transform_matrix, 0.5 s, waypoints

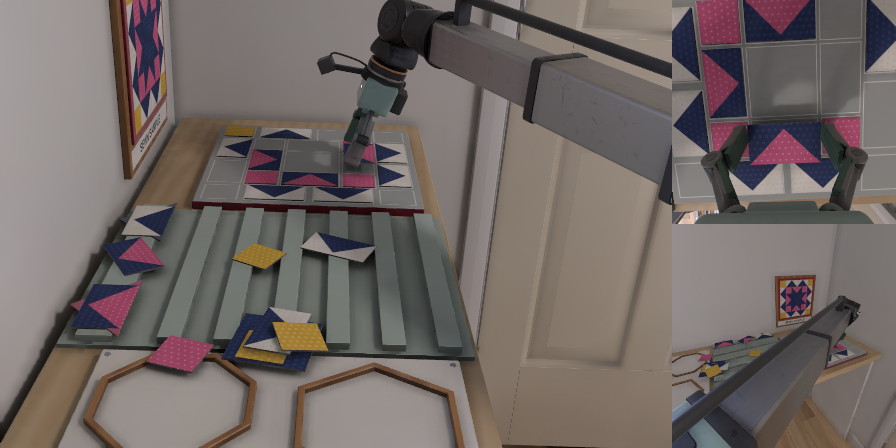R 917 -251 36, 27 21 -94, 63 -77 1, 88. Base. Camera 141 730 510, 57 -70 -44, -76 -65 4
matrix: 0.724 0.634 0.271 0.917 0.599 -0.773 0.209 -0.251 0.342 0.010 -0.940 0.036; gripper: 0.088
base: 0.000 0.000 0.000

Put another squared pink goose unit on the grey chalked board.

matrix: 0.717 0.640 0.275 0.920 0.599 -0.768 0.227 -0.250 0.357 0.002 -0.934 0.026; gripper: 0.085
